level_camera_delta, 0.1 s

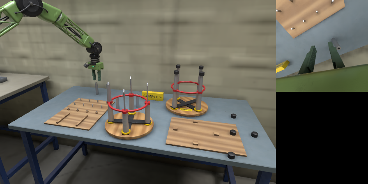R -318 448 1371, -1 100 0, -87 0 49, 38. Base. Camera 584, -1 37 93, 100 2 0

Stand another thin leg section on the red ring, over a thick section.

R483513548501504500500 B500500500
